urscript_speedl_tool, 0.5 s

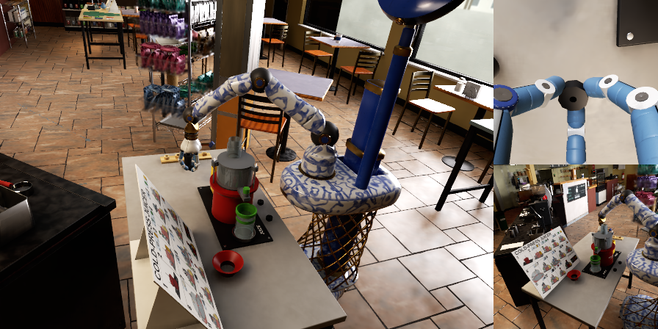R -184 796 1330, -1 100 0, -29 0 -96, 20, tips 0 -20 146, 14 8 146, -15 9 146. Base. Camera 878, 4 50 87, 100 -9 0

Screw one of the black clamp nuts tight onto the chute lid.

speedl(in_tool([0.084, 0.042, -0.217, 0.00, -0.01, -0.38]), a=5)
rq_move(246)
set_thumb([0.000, 0.000, 0.000])
set_index([0.000, 0.000, 0.000])
set_middle([-0.003, -0.002, 0.002])
set_base([0.000, 0.000, 0.000])
